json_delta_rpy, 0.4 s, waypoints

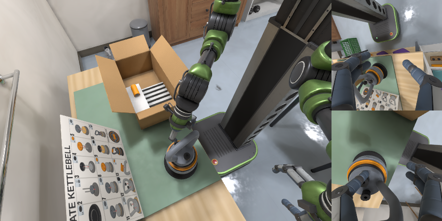R 422 77 171, -12 -5 -99, -90 -41 13, 81, tips 0 -48 146, 12 50 146, -12 50 146. L 264 390 264, -15 -40 -90, 30 85 -43, 70, tips 0 44 145, 12 -43 147, -12 -43 147. Base. Camera 575 334 776, -18 -52 -83, -92 40 -5

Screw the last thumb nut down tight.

{"right": {"position": {"x": -12.7, "y": 4.0, "z": -0.8}, "rotation": {"roll": 3.4, "pitch": 1.5, "yaw": 0.5}, "thumb": {"thumb_x": 0.0, "thumb_y": 0.1, "thumb_z": 0.1}, "index": {"index_x": 0.0, "index_y": 0.4, "index_z": 0.0}, "middle": {"middle_x": 0.0, "middle_y": 0.4, "middle_z": 0.0}}, "left": {"position": {"x": -0.1, "y": 0.7, "z": -0.3}, "grip": 0.56, "thumb": {"thumb_x": 0.0, "thumb_y": 0.1, "thumb_z": 0.1}, "index": {"index_x": 0.0, "index_y": -0.3, "index_z": 0.0}, "middle": {"middle_x": 0.0, "middle_y": -0.3, "middle_z": 0.0}}, "base": {"forward": 0.0, "left": 0.1, "turn_left": 0.0}}
